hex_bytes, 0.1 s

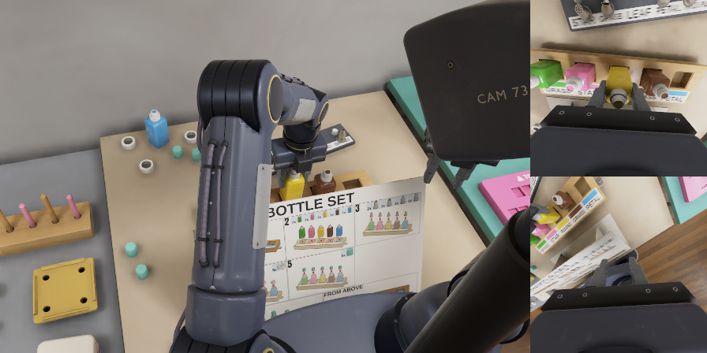R 336 629 516, 0 100 0, 97 0 -23, 38. L 107 842 671, 0 100 0, 96 0 28, 41. Base. Camera 951, 4 78 63, 100 -5 0

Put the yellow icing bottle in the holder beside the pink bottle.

800800800800800800A7D7FC7FA884800800800B69800800800
